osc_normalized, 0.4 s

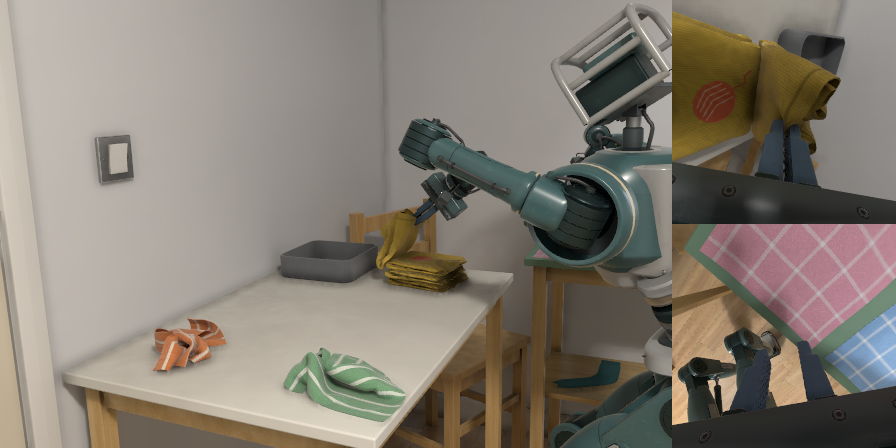R 242 -430 914, -1 0 -100, -34 -94 0, 29. L 532 -5 941, 76 9 -64, 64 6 77, 4. Base. Camera -356 1341 1237, 64 -75 -19, -76 -65 -4

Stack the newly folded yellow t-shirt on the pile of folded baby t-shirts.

[0.000, 0.000, 0.000, 0.000, 0.000, 0.000, 0.47, -0.051, -0.007, -0.022, -0.001, -0.018, 0.000, 1.00, 0.000, 0.000, 0.000]
